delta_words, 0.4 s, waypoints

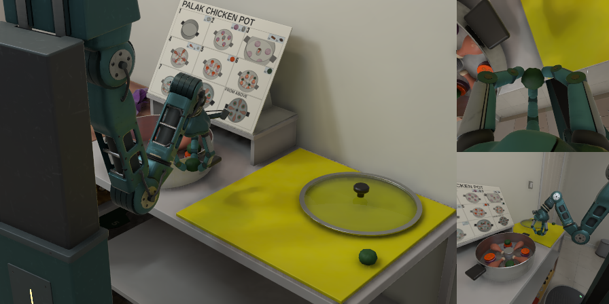R -84 868 1630, 1 100 -1, -8 -1 -100, 35, tips 0 -26 152, 22 13 152, -22 13 152. Base. Camera 978, 0 46 89, 100 -1 0

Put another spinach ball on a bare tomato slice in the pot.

R left 91 up 11 away 115 ccw 13 tipleft 1 close 15t500506498i492496497m508496497 B500500500
